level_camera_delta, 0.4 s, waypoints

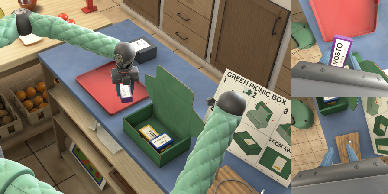R 248 1008 863, -9 99 12, 79 0 62, 40. L -66 1137 1262, 0 100 0, 98 0 21, 47. Base. Camera 1260, 1 68 74, 100 -2 0

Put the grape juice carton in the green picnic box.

R501500499 L598499373500449500490 B500500500
